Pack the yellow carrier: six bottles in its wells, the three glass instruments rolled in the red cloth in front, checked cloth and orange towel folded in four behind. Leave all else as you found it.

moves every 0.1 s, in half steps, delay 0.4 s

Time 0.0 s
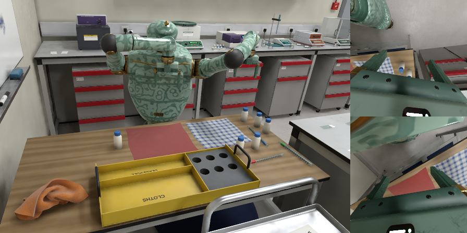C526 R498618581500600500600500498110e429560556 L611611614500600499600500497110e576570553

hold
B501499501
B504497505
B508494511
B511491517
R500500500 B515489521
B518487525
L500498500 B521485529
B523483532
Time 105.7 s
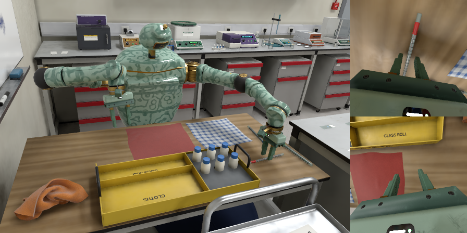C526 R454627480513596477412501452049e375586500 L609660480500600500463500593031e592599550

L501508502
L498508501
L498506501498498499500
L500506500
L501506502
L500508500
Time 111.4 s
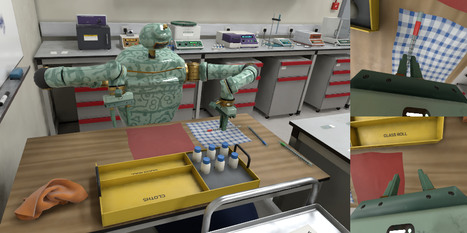C526 R454627480513596477412500452049e375586500 L563648519500600499469501595010e606593578

L408500520
L407500522
L407500522
L409500522502500499500
L410500521
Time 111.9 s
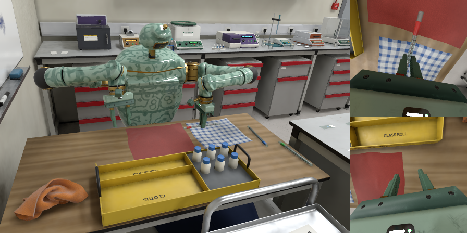C526 R454627480513596477412500452049e375586500 L539648525500600499469501595010e601593565

L409500522
L409500522
L409500522
L410500521
L422500518
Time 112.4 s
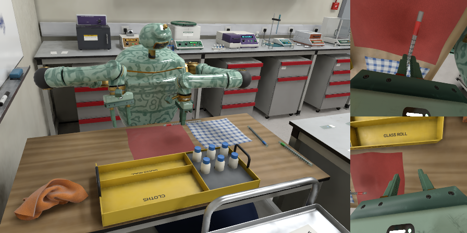C526 R454627480513596477412500452049e375586500 L516648530501600500469501595010e586593546

L436500515
L454500512
L469500508
L485498504
hold
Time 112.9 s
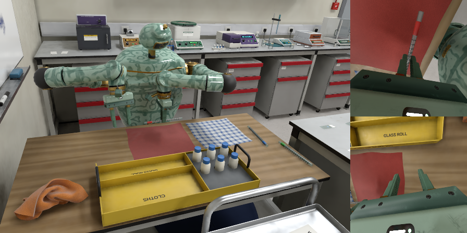C526 R454627480513596477412500452049e375586500 L493649536501600500469500595010e565594531

hold
hold
L498510501
L495522503
L493532504
